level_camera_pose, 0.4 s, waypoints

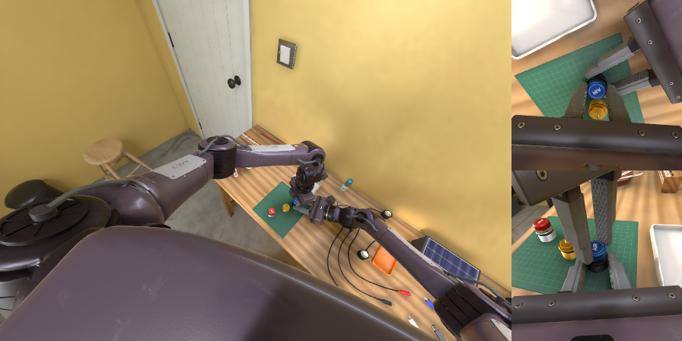R 186 718 309, -81 38 44, 48 0 88, 31. L 177 690 314, 0 100 -1, 33 0 -94, 27. Base. Camera 735, 0 82 57, 100 0 0
R546680327419538544548500588031 L544672328500600499533500406027 B500500500

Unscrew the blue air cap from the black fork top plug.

R546680327419538544548500588000 L544673329500600500595500468000
